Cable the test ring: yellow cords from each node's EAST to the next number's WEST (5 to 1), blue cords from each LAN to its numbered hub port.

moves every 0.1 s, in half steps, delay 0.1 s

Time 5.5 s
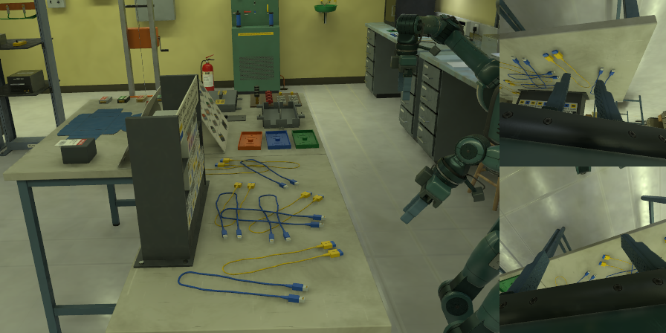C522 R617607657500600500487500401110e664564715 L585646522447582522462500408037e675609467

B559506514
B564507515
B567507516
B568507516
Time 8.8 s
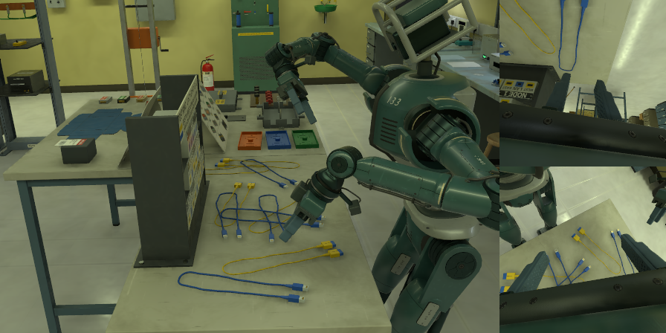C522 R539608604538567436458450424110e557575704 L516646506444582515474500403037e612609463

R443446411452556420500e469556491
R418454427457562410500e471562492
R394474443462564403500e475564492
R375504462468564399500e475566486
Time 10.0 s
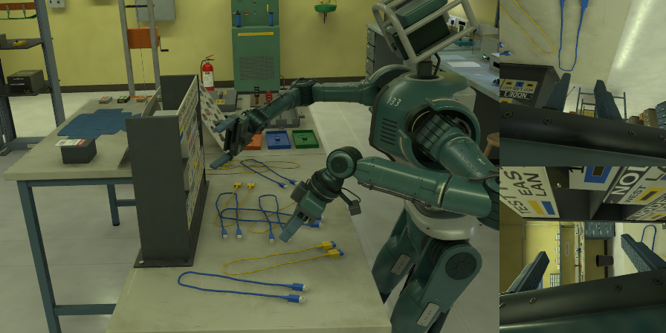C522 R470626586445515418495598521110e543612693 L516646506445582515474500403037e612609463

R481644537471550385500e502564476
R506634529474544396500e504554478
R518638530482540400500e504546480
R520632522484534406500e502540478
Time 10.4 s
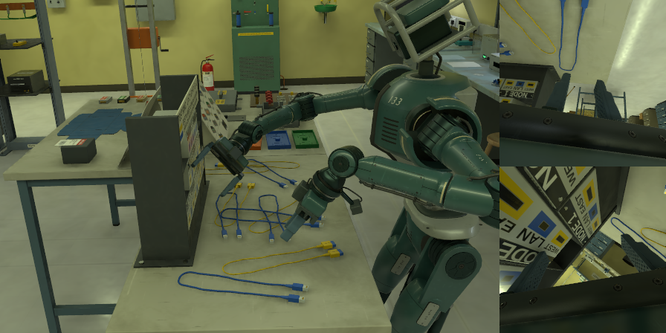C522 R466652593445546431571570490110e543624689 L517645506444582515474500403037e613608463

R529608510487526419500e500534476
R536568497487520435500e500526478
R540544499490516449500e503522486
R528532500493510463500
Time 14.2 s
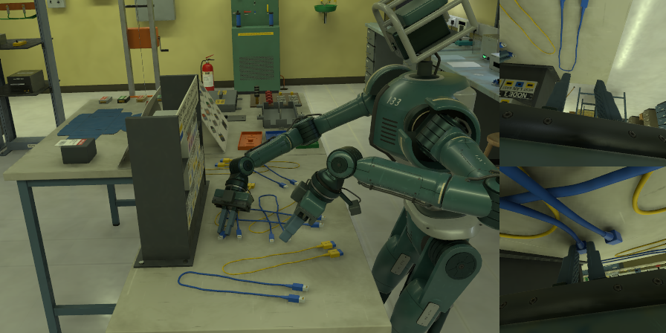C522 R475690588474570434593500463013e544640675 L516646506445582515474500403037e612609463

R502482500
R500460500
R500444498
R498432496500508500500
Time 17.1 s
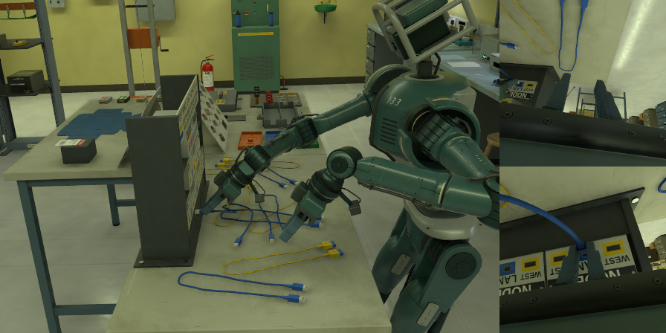C522 R463667581429570499500499400013e538632648 L516646506445582515474500403037e612609463

R488500501
R488500499
R484500499
R480500500
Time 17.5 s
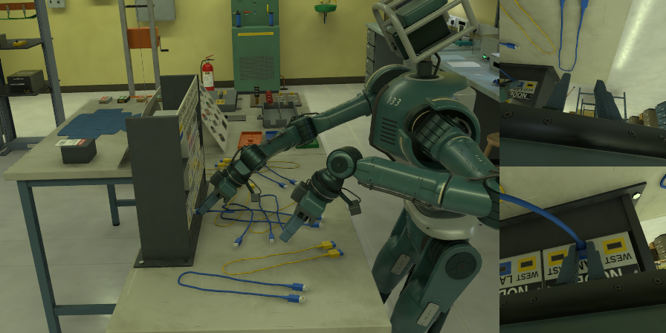C522 R460667581429570498500498400013e537631647 L516646506445582515474500403037e612609463

R476502502
R474502502
R474504502
R474504502
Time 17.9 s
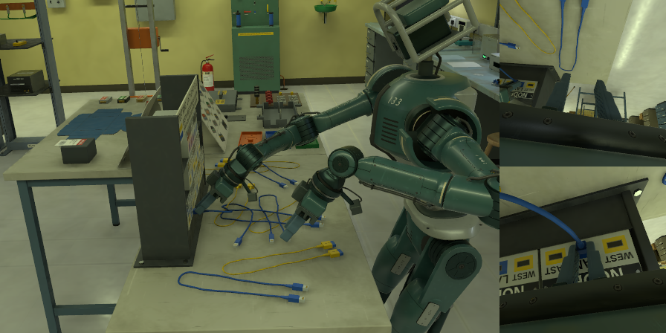C522 R458667581430572499500498400013e537629644 L517645506444582515474500403037e613609463

hold
hold
R488502501
R494500502
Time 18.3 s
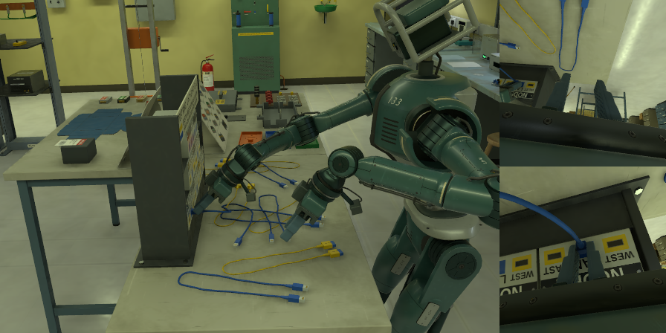C522 R457667581430572499500498400013e537629644 L516645506444582515474500403037e613609463

R496500502
hold
hold
R498498500
R500498500500500502512
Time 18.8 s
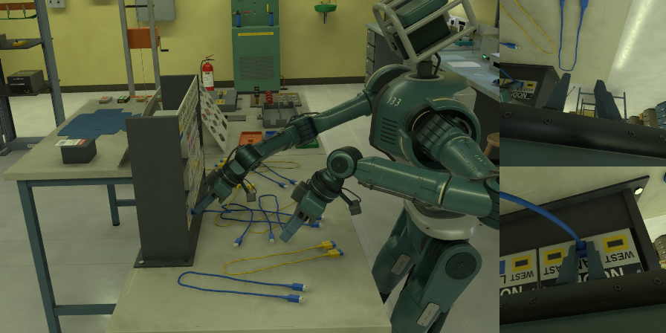C522 R457667581430571499500498400013e537630645 L516646506445582515474500403037e612609463

R502498500
hold
hold
hold
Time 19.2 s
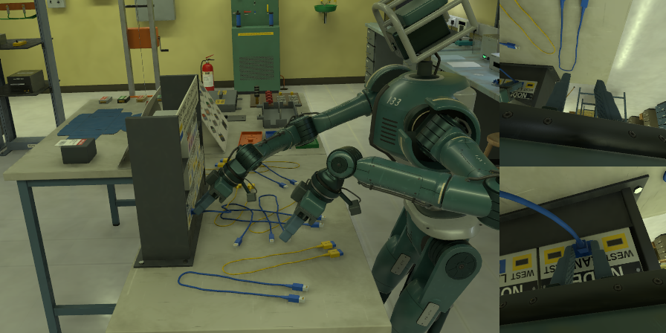C522 R457666581429570498500498400025e537630645 L516646506445582515474500403037e612609463

R502496500
R508488499
R522480500
R540476499
R560478501502496500500e499502536
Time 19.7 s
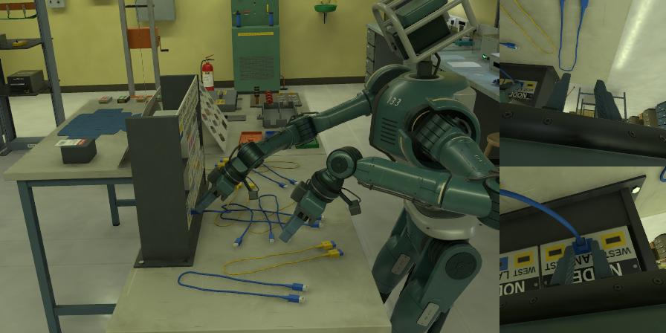C522 R460664581429570498500498400025e537630647 L516646506445582515474500403037e612609463

R576482500502490500481e500506546
R576492506500478500500
R569504512500462498500
R553514520502444498500
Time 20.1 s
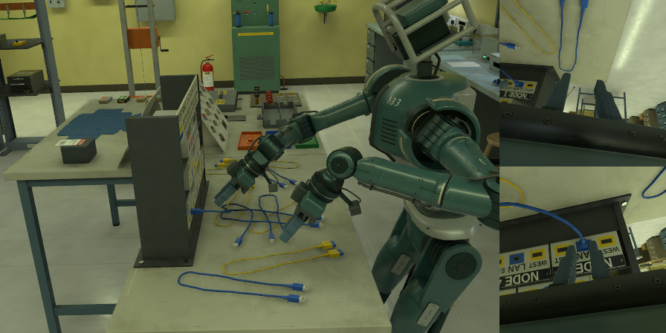C522 R474660582429570493509499400016e537632656 L516646506445582515474500403037e612609463

R540520523502432498500
R532522527502426500500e527494607
R530522527500424500500e526480596
R532522527500422498500
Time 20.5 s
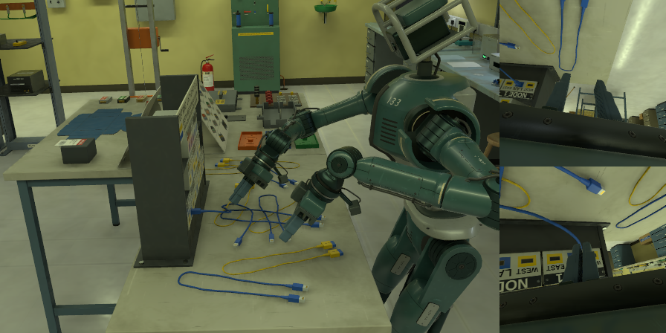C522 R484664586439571463552500415003e542633678 L516646506445582515474500403037e612609463

R530522525500426500500
R521530512500438502500
R511542493500450502500
R500550474500466500500
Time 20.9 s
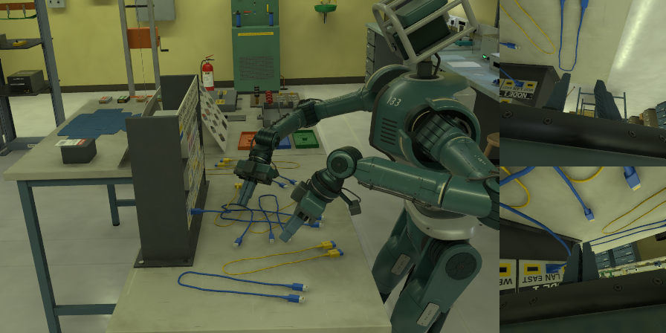C522 R490669591465570438588501452003e546629691 L516646506445582515474500403037e612609463

R493552463500480500500
R491544465
R492530475502498500500
R495514488
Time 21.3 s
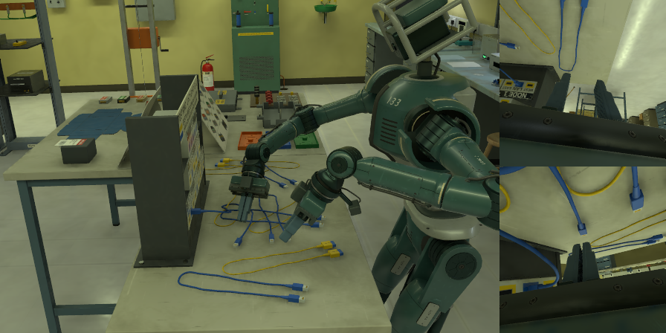C522 R489679585476570433595501468003e544633684 L516646506445582515474500403037e612609463

hold
hold
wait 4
R500498500
hold
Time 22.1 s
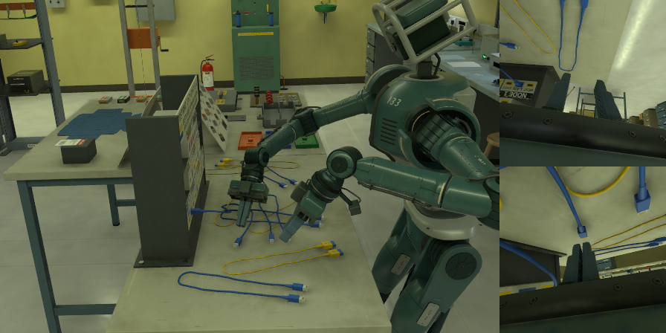C522 R488681583476571433595501468003e544634682 L516646506445582515474500403037e612609463

hold
hold
R498506496
R497512490502500498500
R496520480504500496500
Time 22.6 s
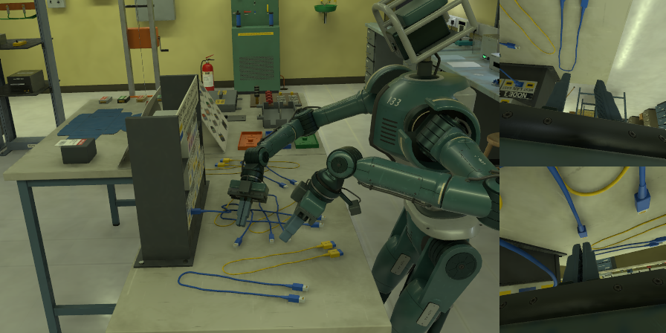C522 R488681583476571433595501467003e543634681 L516646506445582515474500403037e612609463

R494524475506502497500
R494522479506502497500
R495514486504500498519
R497506494
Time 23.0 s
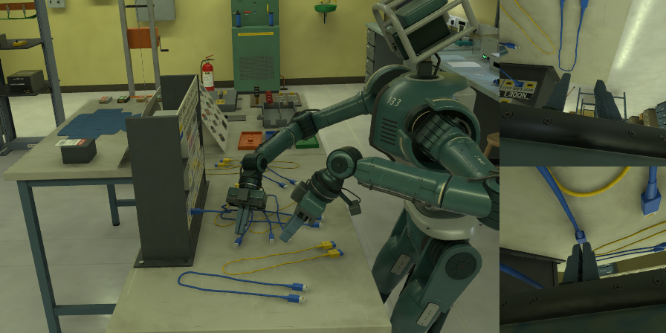C522 R487686578478574436594500467003e542635675 L516646506445582515474500403037e612609463

R498502498500500500500
hold
R500502500
R500508498
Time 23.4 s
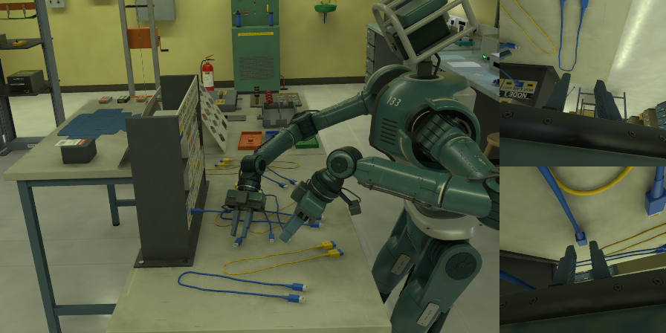C522 R486686577478574437594500467022e541635673 L516646506445582515474500403037e612609463

R500514498
R500514496
R498514498
R498510500
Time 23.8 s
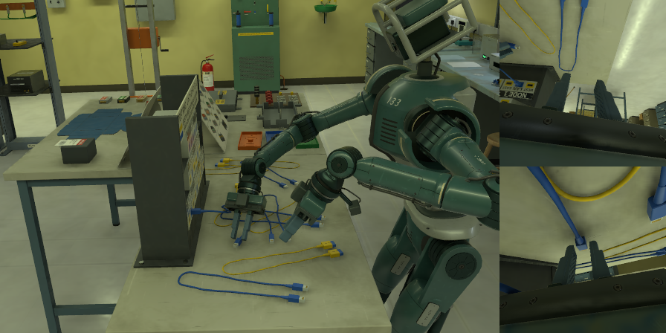C522 R487689577478574437594500467022e542636673 L516646506445582515474500403037e612609463

hold
hold
R500500500500500500478
hold
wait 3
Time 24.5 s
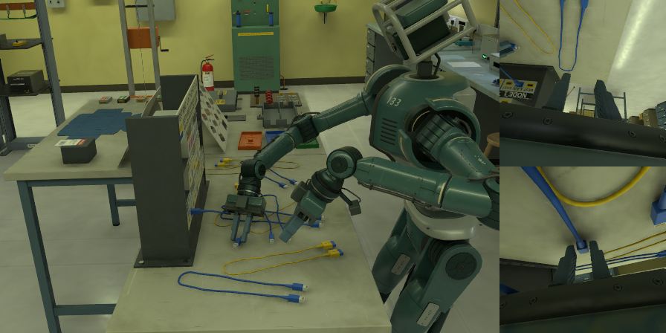C522 R486690577478574437594500467022e542637672 L516646506445582515474500403037e612609463

hold
hold
hold
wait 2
R503490508
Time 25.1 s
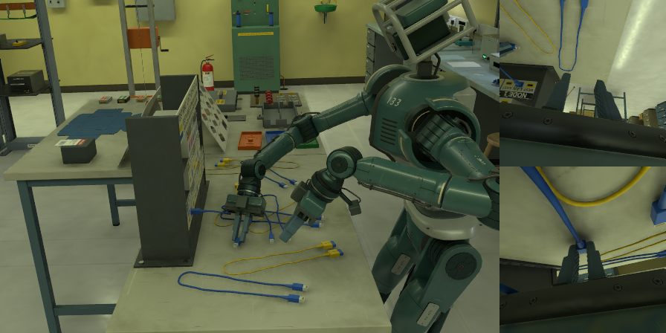C522 R486690577478574437594500467013e542637672 L516646506445582515474500403037e612609463

R508476521e500482528
R513456539
R520442552498500500500
R525434560494500502500
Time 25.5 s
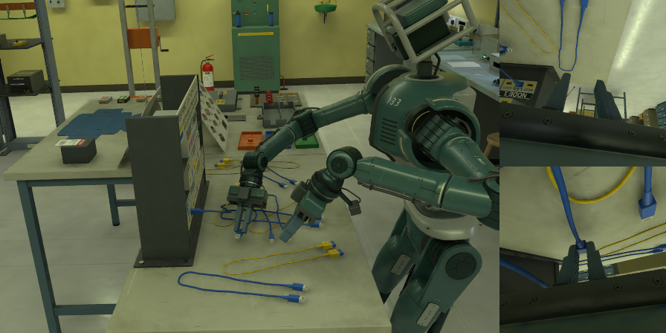C522 R488683583478574437594500467013e542634678 L516646506445582515474500403037e612609463

R529436561494496502500
R542452548494488502500
R560472527496480500500
R580496503498470500500
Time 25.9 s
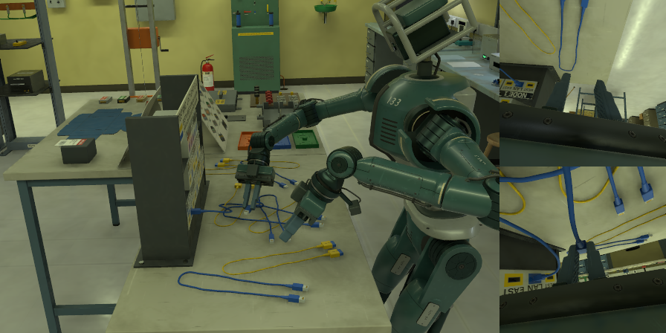C522 R496672594480571433596500472013e547629693 L516646506445582515474500403037e612609463

R594514484500462500500e513506515
R602524476500460500500e510512505
R602524476500458498500e508514501
R604524476500458498500e504516494
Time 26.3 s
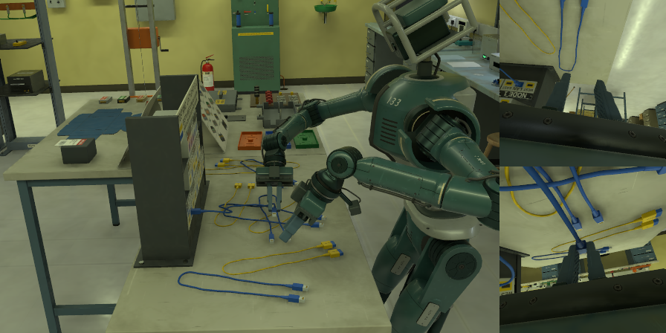C522 R516674591498571429600500498013e551631697 L516646506445582515474500403037e612609463

R604524474500458500500e503518492
R604524476500458500500e501520488
R600526478500460498500e497518484
R584532483500466498500
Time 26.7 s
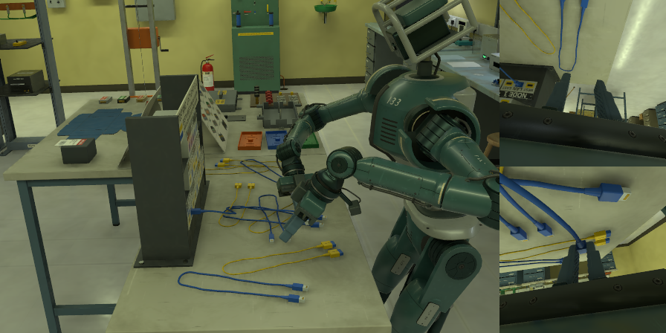C522 R538679587520571432596500529013e552635696 L516646506445582515474500403037e612609463

R563536489500476500500
R535538495500486500500
R514536497
R502526500
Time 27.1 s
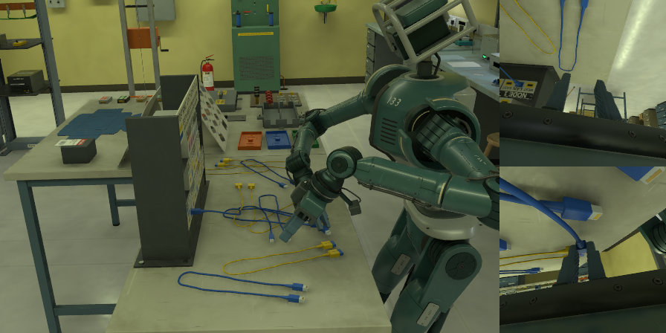C522 R549687585531571436590500543013e552639693 L516646506445582515474500403037e612609463

R500514500500500500512
hold
hold
R500500500
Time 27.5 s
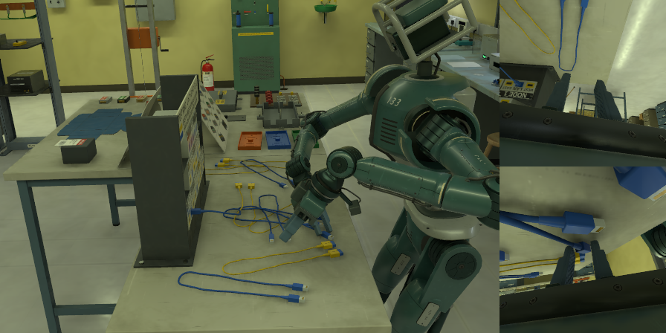C522 R550690585531571436590500543025e553641692 L516646506445582515474500403037e612609463

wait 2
R500488500
R500476504500498500500
R497466514500488502500
R494462528500476500500
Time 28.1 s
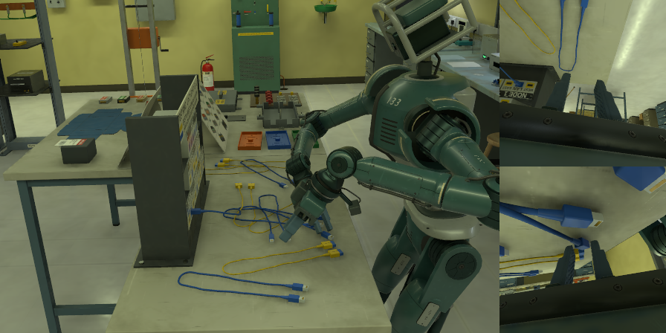C522 R550687585531571437590500544025e552640692 L516646506445582515474500403037e612609463

R492468546500460500500
R489478561500446500500
R488488573500436500500
R486496579500432498500e477478482
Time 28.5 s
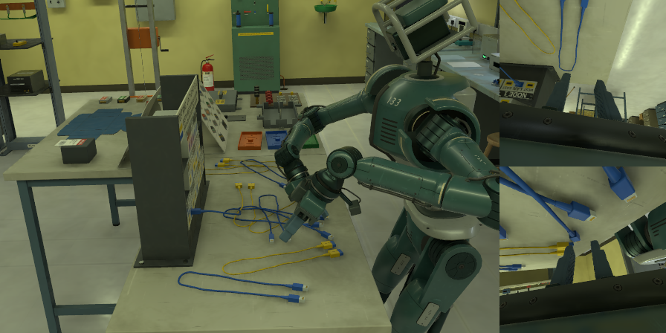C522 R548681594547571447575500567025e550635693 L516646506445582515474500403037e612609463

R486500577500436498500
R487500565500444500500
R490502547500460500500
R494502530500474500500
